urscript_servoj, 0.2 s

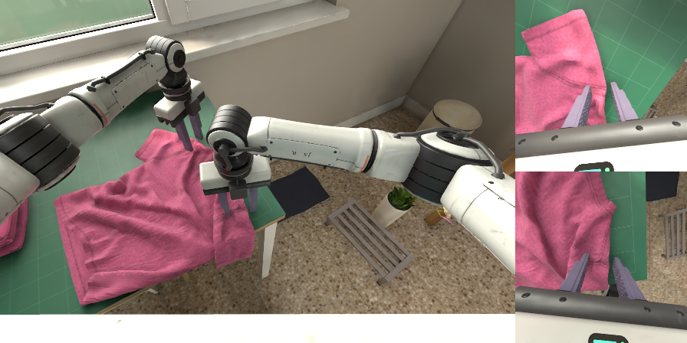R joints 65 6 -84 87 -115 91 69, 401 43 774, 0 1 -100, 19 -98 -1, 49. L joints 68 13 -64 42 61 -87 -93, 617 186 775, 0 0 -100, 89 -46 0, 40. Torso joints 337. Base. Head 0 55. Camera 142 0 1295, 57 0 -82, 0 -100 0
servoj([1.1347, 0.0970, -1.4702, 1.5231, -2.0047, 1.5954, 1.2091]) # right
rq_move(157) # right
servoj([1.1927, 0.2276, -1.1146, 0.7264, 1.0590, -1.5265, -1.6196]) # left
rq_move(176) # left
set_torso([0.337])
set_base([0.000, 0.000, 0.0000])
set_head([-0.0010, 0.9588])

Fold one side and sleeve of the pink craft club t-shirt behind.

servoj([1.1348, 0.1132, -1.4726, 1.5337, -2.0044, 1.5989, 1.2055]) # right
rq_move(169) # right
servoj([1.1912, 0.2275, -1.1148, 0.7250, 1.0588, -1.5239, -1.6207]) # left
set_base([0.000, 0.000, 0.0001])
